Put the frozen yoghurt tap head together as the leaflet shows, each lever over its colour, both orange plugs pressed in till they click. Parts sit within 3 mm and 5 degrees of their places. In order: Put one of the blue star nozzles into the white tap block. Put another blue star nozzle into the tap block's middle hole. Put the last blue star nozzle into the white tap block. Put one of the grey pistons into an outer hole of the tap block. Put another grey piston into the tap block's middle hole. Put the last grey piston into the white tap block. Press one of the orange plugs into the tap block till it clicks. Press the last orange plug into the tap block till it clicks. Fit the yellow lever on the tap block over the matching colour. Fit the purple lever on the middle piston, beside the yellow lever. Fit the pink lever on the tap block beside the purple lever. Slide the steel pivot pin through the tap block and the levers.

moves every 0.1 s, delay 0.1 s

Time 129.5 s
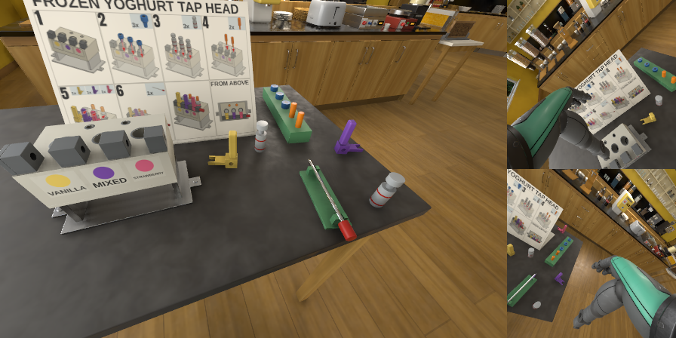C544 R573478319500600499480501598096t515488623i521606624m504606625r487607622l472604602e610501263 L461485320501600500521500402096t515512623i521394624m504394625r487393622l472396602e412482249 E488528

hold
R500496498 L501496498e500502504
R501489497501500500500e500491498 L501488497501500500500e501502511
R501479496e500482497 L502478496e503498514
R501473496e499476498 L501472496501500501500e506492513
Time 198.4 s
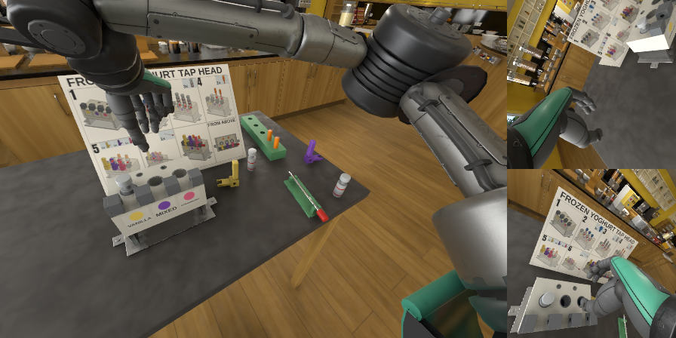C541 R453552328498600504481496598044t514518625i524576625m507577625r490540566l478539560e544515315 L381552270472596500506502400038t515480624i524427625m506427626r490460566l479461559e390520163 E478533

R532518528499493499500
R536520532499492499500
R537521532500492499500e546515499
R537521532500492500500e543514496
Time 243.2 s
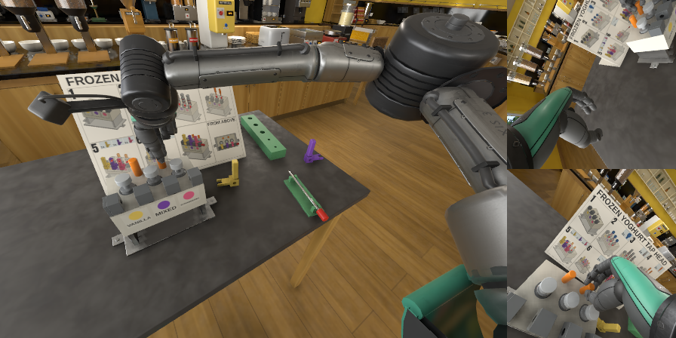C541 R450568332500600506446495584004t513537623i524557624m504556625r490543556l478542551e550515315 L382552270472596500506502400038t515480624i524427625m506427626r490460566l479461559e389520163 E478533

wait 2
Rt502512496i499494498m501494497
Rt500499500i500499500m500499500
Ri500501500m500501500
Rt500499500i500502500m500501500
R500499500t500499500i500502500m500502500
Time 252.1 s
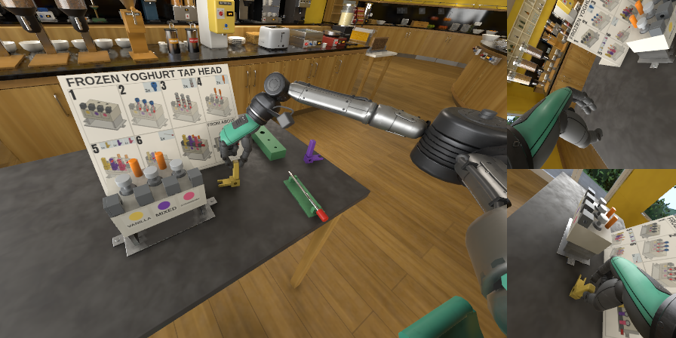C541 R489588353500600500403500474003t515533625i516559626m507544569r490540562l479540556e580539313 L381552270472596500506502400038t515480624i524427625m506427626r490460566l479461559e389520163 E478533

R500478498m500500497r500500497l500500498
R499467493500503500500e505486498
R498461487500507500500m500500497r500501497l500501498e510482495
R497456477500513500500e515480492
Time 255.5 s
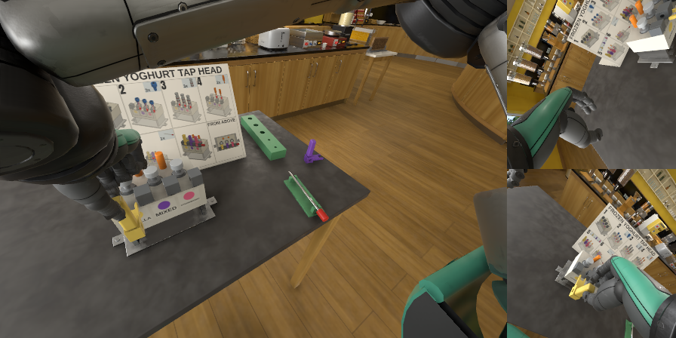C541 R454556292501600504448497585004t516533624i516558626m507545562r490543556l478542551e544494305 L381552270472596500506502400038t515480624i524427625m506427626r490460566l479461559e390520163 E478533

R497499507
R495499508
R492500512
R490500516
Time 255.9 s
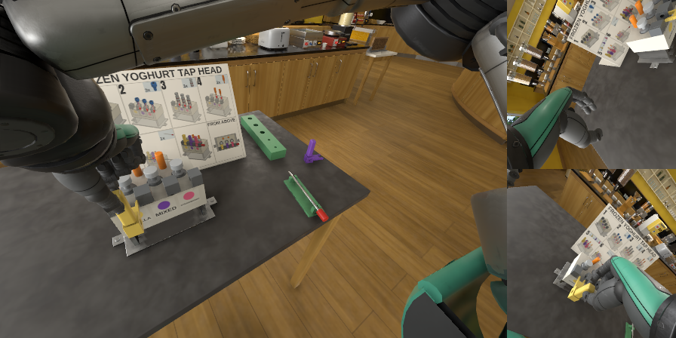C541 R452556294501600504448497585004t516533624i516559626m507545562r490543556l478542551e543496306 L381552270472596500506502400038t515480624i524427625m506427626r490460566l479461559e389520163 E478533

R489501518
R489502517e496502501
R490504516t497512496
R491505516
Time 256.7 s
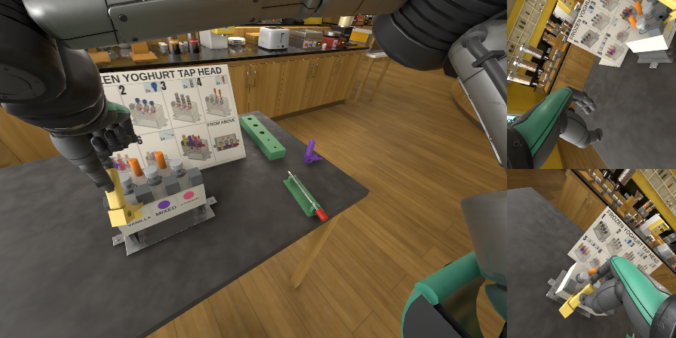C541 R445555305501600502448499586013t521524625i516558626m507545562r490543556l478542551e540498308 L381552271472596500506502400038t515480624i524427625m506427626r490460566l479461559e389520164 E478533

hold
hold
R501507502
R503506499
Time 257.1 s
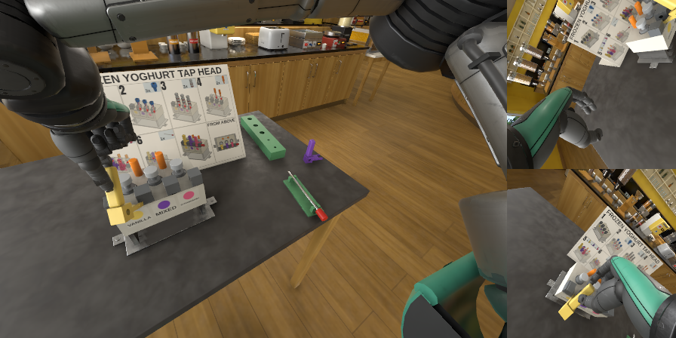C541 R445555305501600502448499586013t521524626i516558626m507545562r490543556l478542551e540498308 L381552271472596500506502400038t515480624i524427625m506427626r490460566l479461559e389520164 E478533

R505505496
R506504494
R507503493
R507502492
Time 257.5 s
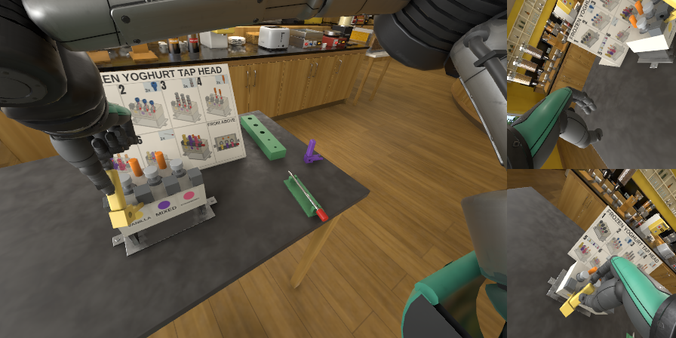C541 R447555302501600503448498586010t520527626i516558626m507545562r490543556l478542551e542497307 L381552270472596500506502400038t515480624i524427625m506427626r490460566l479461559e389520163 E478533

R507501491
R506500490t498516496e503494497
R507499489
R508499487t502515496
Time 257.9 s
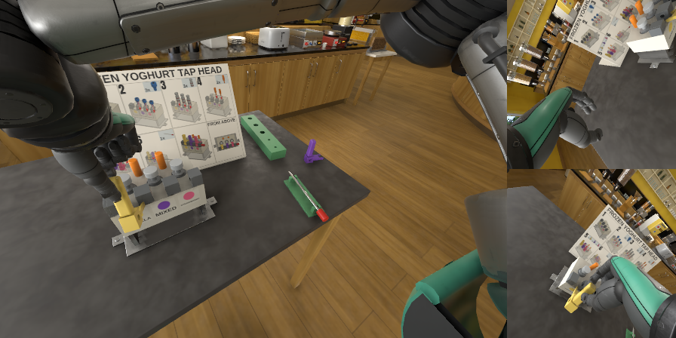C541 R450555298501600504448497585007t517529625i516558626m507545562r490543556l478542551e543496306 L381552270472596500506502400038t515480624i524427625m506427626r490460566l479461559e389520163 E478533

R509500486
R509499486
R509499486
R508499487t503513496
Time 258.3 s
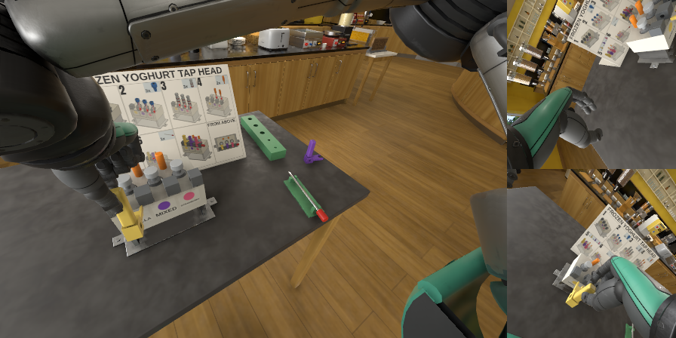C541 R453555293501600504448497585006t517530625i516557626m507545562r490543556l478542551e544495305 L381552270472596500506502400038t515480624i524427625m506427626r490460566l479461559e389520163 E478533

R505499492
hold
hold
hold
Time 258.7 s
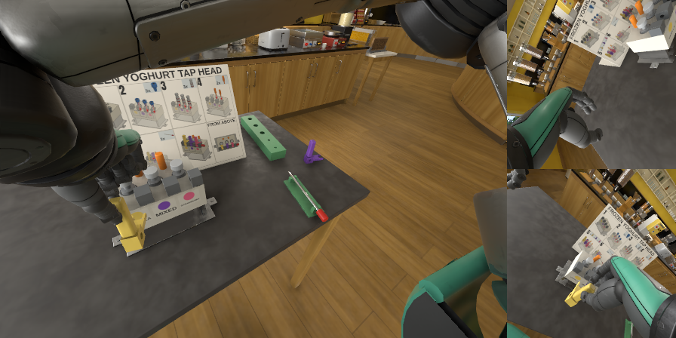C541 R455555290501600504448497585005t520531625i516557626m507545562r490543556l478542551e545494305 L381552271472596500506502400038t515480624i524427625m506427626r490460566l479461559e389520163 E478533

hold
R500500500
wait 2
R500500500501498501500
R500500500504495502500
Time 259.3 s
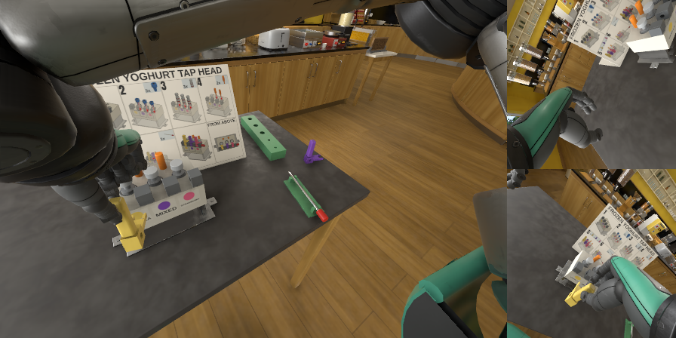C541 R455555290501600504448497585005t520531625i516557626m507545562r490543556l478542551e545494305 L381552270472596500506502400038t515480624i524427625m506427626r490460566l479461559e389520163 E478533

R500500500507491503500
R501501499509489504500e511497499
R501501500509488505500
R501501500509488505500
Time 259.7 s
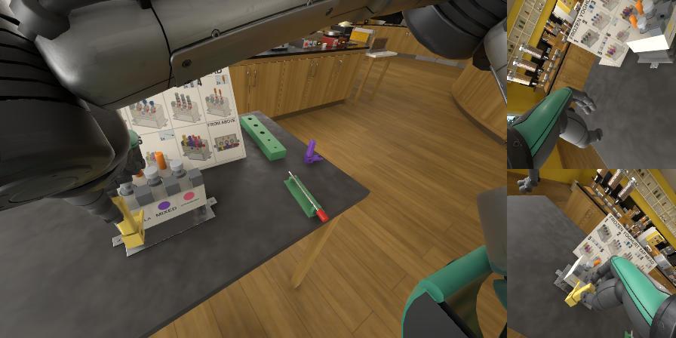C541 R455556291495599513438486577005t520531625i516557626m507545562r490543556l478542551e549494305 L381552270472596500506502400038t515480624i524427625m506427626r490460566l479461559e389520163 E478533

R500501500507490504500
R500500500505493503500
R500500500503496501500
hold
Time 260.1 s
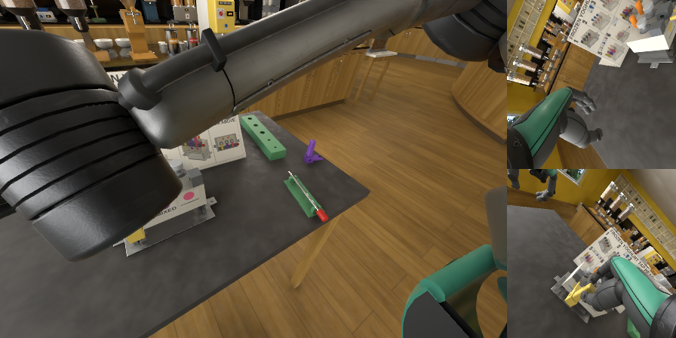C541 R454556291488597521430476567005t520531625i516557626m507545562r490543556l478542551e552495306 L381552270472596500506502400038t515480624i524427625m506427626r490460566l479461559e389520163 E478533

hold
hold
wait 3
R499499502
R498499504501500501500
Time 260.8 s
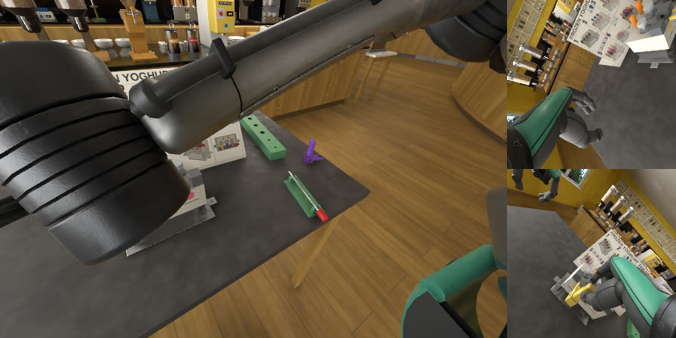C541 R454556291488597522429476566005t520531625i516557626m507545562r490543556l478542551e552495306 L381552270472596500506502400038t515480624i524427625m506427626r490460566l479461559e389520163 E478533

R497499505
R497500504
R497500504
R498499504
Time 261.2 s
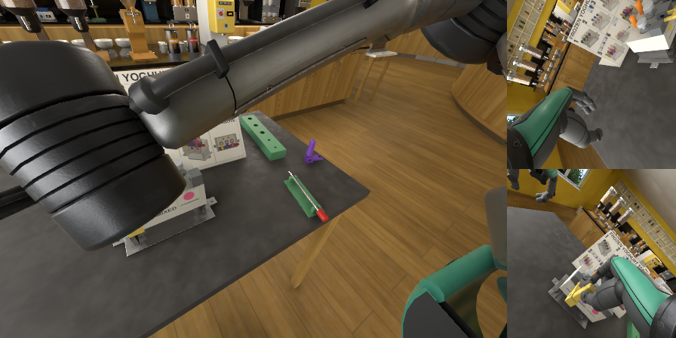C541 R453556293487597523429475566005t520531625i516557626m507545562r490543556l478542551e551495306 L381552270472596500506502400038t515480624i524427625m506427626r490460566l479461559e389520163 E478533

R499499503
hold
hold
hold
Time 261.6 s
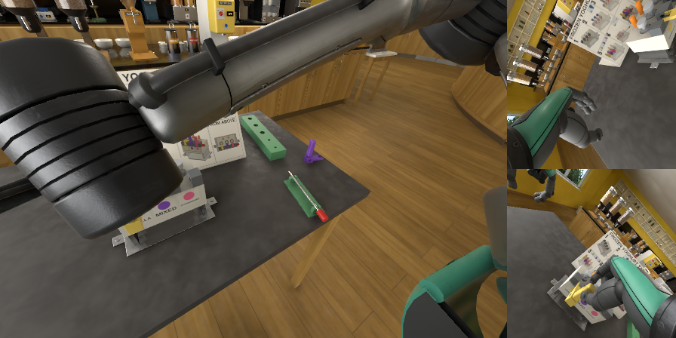C541 R453556294487597523429475566005t520531625i516557626m507545562r490543556l478542551e551496306 L381552270472596500506502400038t515480624i524427625m506427626r490460566l479461559e389520163 E478533

R496500506
R491500513
R489500518e497502501
R489500518
R490501516500500500500
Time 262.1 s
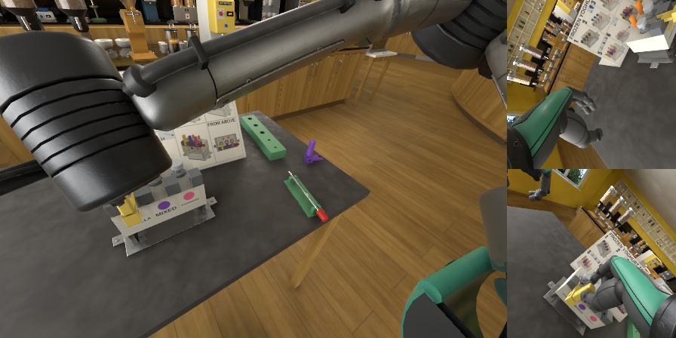C541 R449556299487597523429475566005t520531625i516557626m507545562r490543556l478542551e550497307 L381552270472596500506502400038t515480624i524427625m506427626r490460566l479461559e389520163 E478533

R491501513
R493501512
R494500511
R496500506
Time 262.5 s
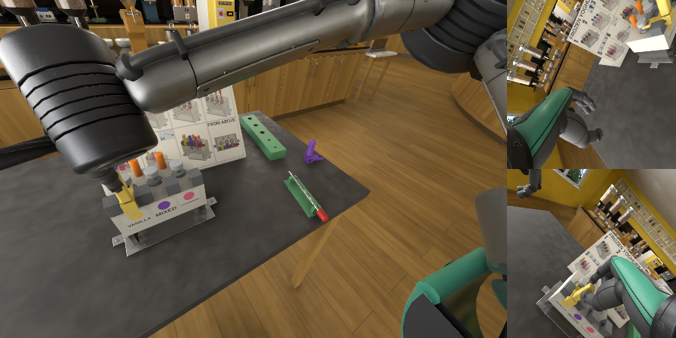C541 R446556305487597522429476566005t520531625i516557626m507545562r490543556l478542551e549499308 L381552270472596500506502400038t515480624i524427625m506427626r490460566l479461559e389520163 E478533

R498500502
hold
hold
hold
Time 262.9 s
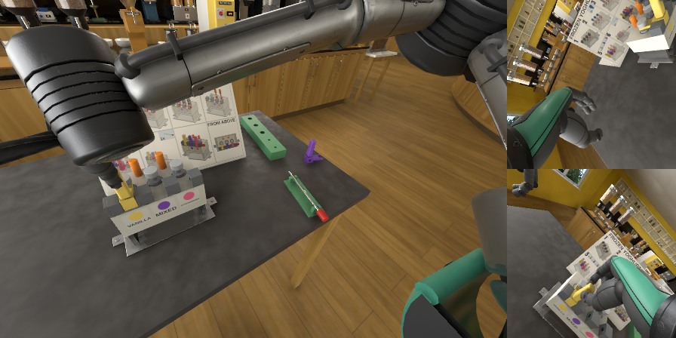C541 R445557306487597522429475566005t520531625i516557626m507545562r490543556l478542551e549499308 L381552270472596500506502400038t515480624i524427625m506427626r490460566l479461559e389520163 E478533

Rt501506499i501494498
Rt500499500i500499500
Ri500501500
Rt500499500i500502500
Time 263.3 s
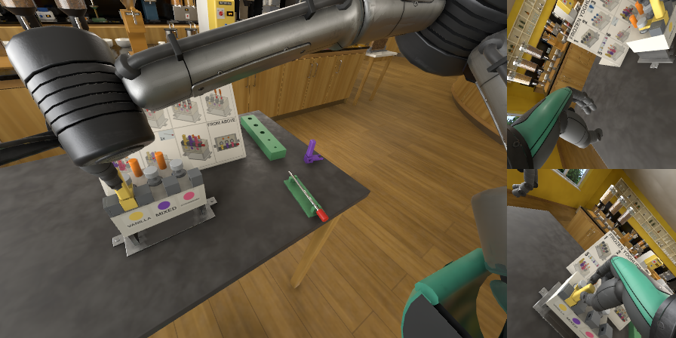C541 R445557306487597522429475566008t520529625i516558626m507545562r490543556l478542551e549499308 L381552270472596500506502400038t515480624i524427625m506427626r490460566l479461559e389520163 E478533

Rt500499500i500502500
Rt500498500i500503500
Rt498493499i499510499m500499504r500498504l501498502
Rt497489499i499514499l500499503
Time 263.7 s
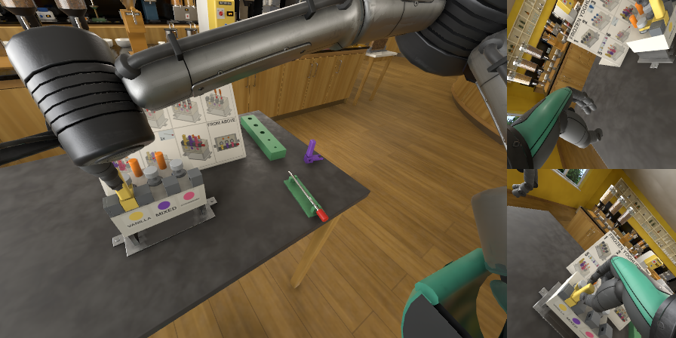C541 R445557306487597522429475566013t520526625i516563626m507545563r490542556l478542551e549499308 L381552270472596500506502400038t515480624i524427625m506427626r490460566l479461559e389520163 E478533

Rt496487500i499515500m499499507r500498507l501498506
Rt497493500m499500506l500499504
Ri500505500m500500506r500500504
Rm500500505r500500502l500500502
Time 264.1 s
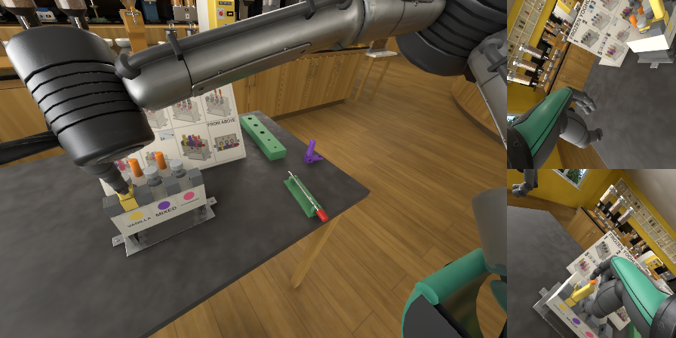C541 R445557306487597522429475566030t516515625i515578625m506544571r490540563l478540557e549499308 L381552270472596500506502400038t515480624i524427625m506427626r490460566l479461559e389520163 E478533

Rt499500500r500500502
R500500500r500500502
Rl501500501
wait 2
Rl500500501
R500494500
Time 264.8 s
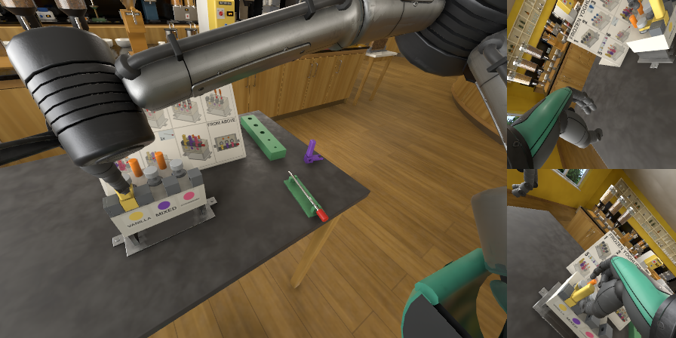C541 R445557306487597522429475566031t515515625i515578625m506544574r490540566l479539559e549499308 L381552270472596500506502400038t515480624i524427625m506427626r490460566l479461559e389520163 E478533

R501485500
R504477502500501500500
R508476505499504500500e510490494
R515483511499509501500e512492495
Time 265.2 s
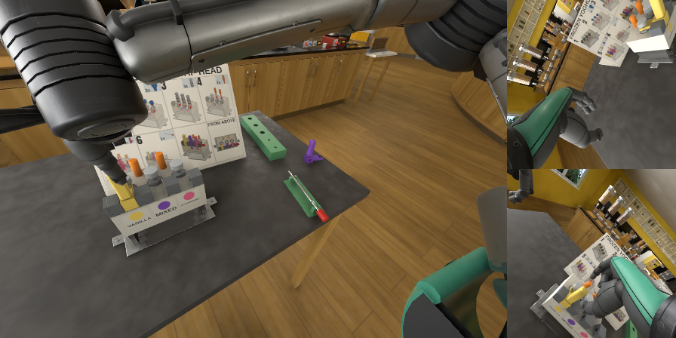C541 R446549307488597522431476568031t515515625i515578625m506544574r490540566l478539560e551497307 L381552270472596500506502400038t515480624i524427625m506427626r490460566l479461559e389520163 E478533

R523495518498514501500e515497497
R529506522497518501500e517502500
R532510524497519501500e517503500
R532509524498519501500
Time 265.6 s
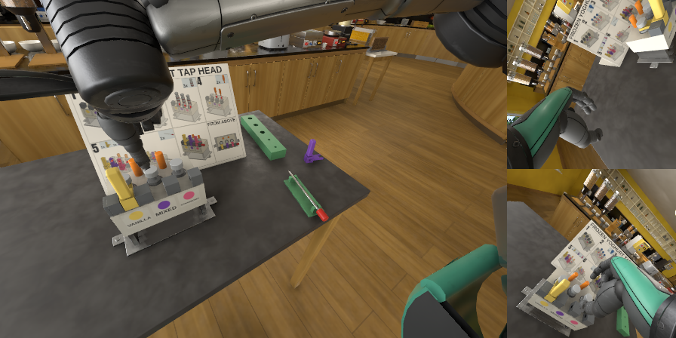C541 R457549315491597521448477582031t515515625i515578625m506544574r490540566l478539560e558496306 L382552270472596500506502400038t515480624i524427625m506427626r490460566l479461559e389520163 E478533

R533510524498519501500
R533510524498519501500
R532510524498519501500e515505500
R532510524498519501500e514504499
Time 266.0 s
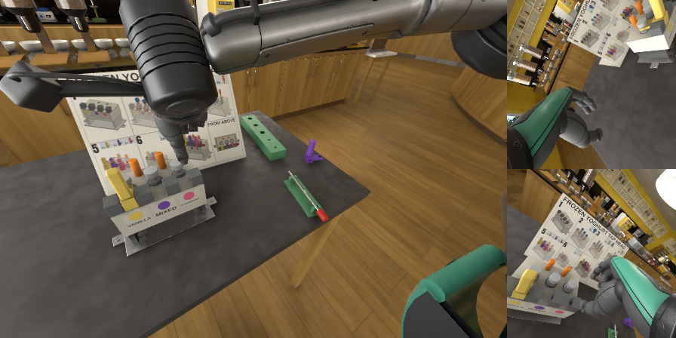C541 R471554325494598520473479594031t515515625i515578625m506544574r490540566l478539560e565499307 L381552270472596500506502400038t515480624i524427625m506427626r490460566l479461559e389520163 E478533

R532510524498519501500e514506500
R532510524497519501500e514507500
R532510525497520501500e513506500
R532510525498520501500
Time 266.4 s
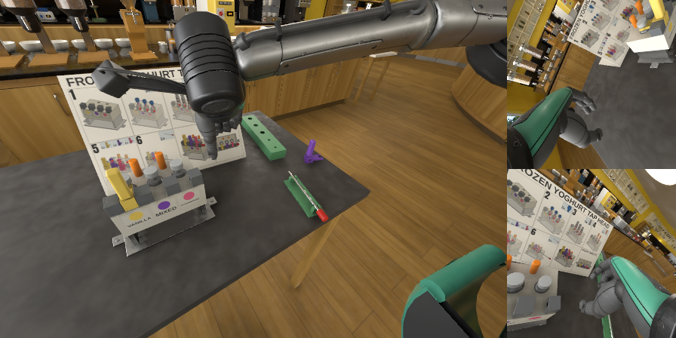C541 R484558335498598518500482598031t515515625i515578625m506544574r490540566l478539560e571502307 L381552270472596500506502400038t515480624i524427625m506427626r490460566l479461559e389520163 E478533

R532510524498519501500
R532510524498519501500
R533510524498519501500
R532510524498519501500e510506499
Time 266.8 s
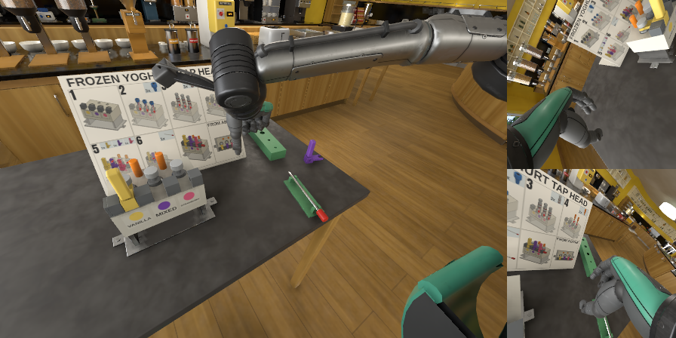C541 R497562345500599515527485595031t515515625i515578625m506544574r490540566l478539560e576506307 L381552271472596500506502400038t515480624i524427625m506427626r490460566l479461559e389520163 E478533

R532510525497519502500e510507499
R532510525497519502500e509507499
R533510524498519501500e508508500
R533510524498519501500e506507500
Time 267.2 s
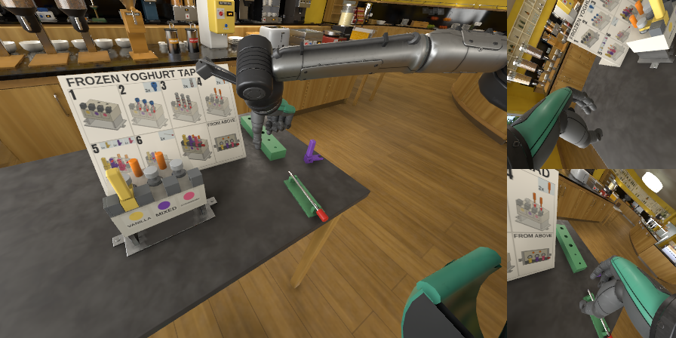C541 R511566355501599511551490585031t515515625i515578625m506544574r490540566l478539560e580509307 L381552270472596500506502400038t515480624i524427625m506427626r490460566l479461559e389520163 E478533

R532510524498519501500
R532510524497519501500
R532509525498519501500
R533510525498519501500
